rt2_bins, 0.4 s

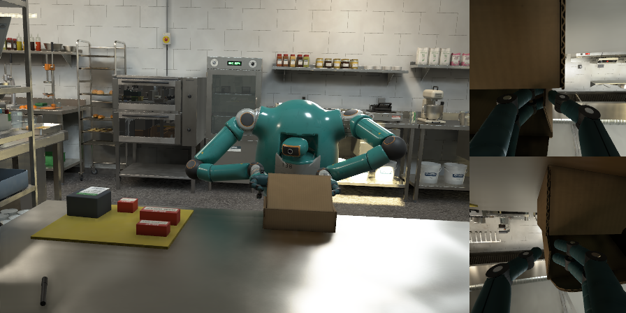R 480 -125 106, 97 23 -9, -23 97 -8, 17, tips 0 -18 145, 12 18 147, -12 15 145. L 501 102 106, 100 -2 -6, 3 100 9, 0, tips 0 8 145, 12 -9 147, -12 -6 145. Base. Camera 2137 -79 530, -98 -10 -18, -11 99 3

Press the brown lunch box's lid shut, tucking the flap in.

0 126 88 133 126 125 191 75 128 107 129 128 149 128 128 150 129 128 128 128 128 128 128 255 128 128 128 128 129 127 128 127 129 128 128 128
